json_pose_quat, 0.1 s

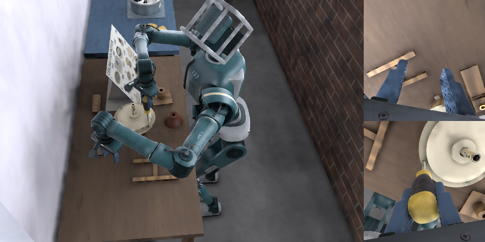R 332 84 260, 0 1 -100, 71 -70 -1, 29. L 455 391 281, 0 -1 -100, 81 -58 1, 46. Base. Camera 221 1126 1371, -3 -64 -76, -100 1 3
{"right": {"position": [0.332, 0.084, 0.260], "rotation": [0.006, -0.922, -0.386, -0.004], "gripper": 0.029}, "left": {"position": [0.455, 0.391, 0.281], "rotation": [0.004, 0.889, 0.458, -0.001], "gripper": 0.046}, "base": [0.000, 0.000, 0.000]}

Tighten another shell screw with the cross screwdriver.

{"right": {"position": [0.331, 0.085, 0.258], "rotation": [0.008, -0.989, -0.147, 0.000], "gripper": 0.000}}
